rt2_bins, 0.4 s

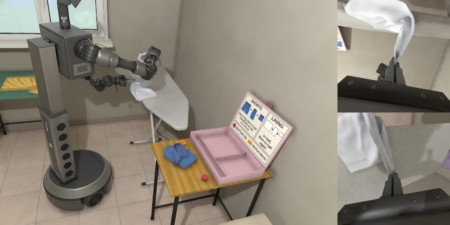R 659 -168 211, 40 23 -89, 28 89 36, 2. L 506 -119 193, 91 -41 -6, 41 90 13, 2. Base. Camera -648 -1543 1049, 64 56 -53, 70 -71 9

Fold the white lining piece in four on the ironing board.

0 121 112 121 145 123 128 243 121 114 122 167 111 115 255 128 128 128
